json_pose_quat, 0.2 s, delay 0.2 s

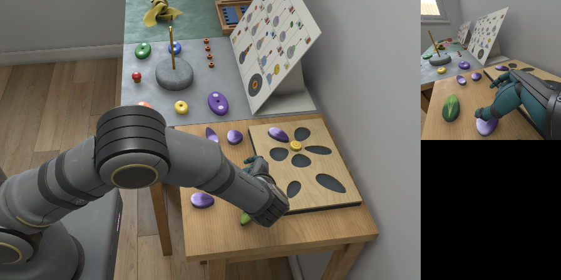R 444 238 65, -52 51 -69, 70 72 1, 36, tips 12 6 105, 12 73 106, 5 37 62. Base. Camera 355 -326 778, 3 68 -73, 100 -4 0
{"arm": {"position": [0.444, 0.238, 0.065], "rotation": [0.365, -0.344, -0.852, -0.151], "gripper": 0.036, "thumb": [0.012, 0.006, 0.105], "index": [0.012, 0.073, 0.106], "middle": [0.005, 0.037, 0.062]}, "base": [0.000, 0.000, 0.000]}

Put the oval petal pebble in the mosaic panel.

{"arm": {"position": [0.391, 0.177, 0.053], "rotation": [0.382, -0.297, -0.865, -0.131]}}
